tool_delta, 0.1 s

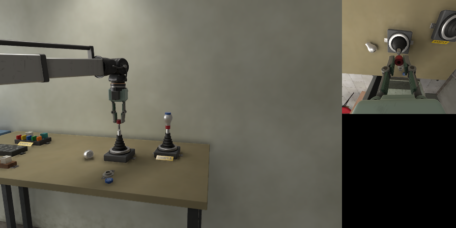R -228 188 913, 0 100 -1, 100 0 -6, 21. Camera 368, 0 18 98, 100 -1 0

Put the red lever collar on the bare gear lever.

R500500506500500500492
